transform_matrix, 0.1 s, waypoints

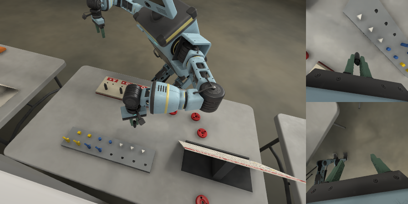R 400 -391 181, 0 0 -100, 16 -99 0, 80. L 483 409 119, 1 1 -100, 97 -25 0, 16. Base. Camera 620 775 788, -33 -52 -79, -88 48 6
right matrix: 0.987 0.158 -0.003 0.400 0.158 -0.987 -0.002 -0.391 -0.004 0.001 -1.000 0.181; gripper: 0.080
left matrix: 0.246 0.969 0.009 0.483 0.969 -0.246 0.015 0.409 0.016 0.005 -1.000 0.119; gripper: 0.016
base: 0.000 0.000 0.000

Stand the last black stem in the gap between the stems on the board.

right matrix: 0.987 0.158 -0.004 0.400 0.158 -0.987 -0.002 -0.391 -0.004 0.002 -1.000 0.182
left matrix: 0.251 0.968 0.007 0.440 0.968 -0.251 0.009 0.330 0.010 0.005 -1.000 0.129; gripper: 0.000
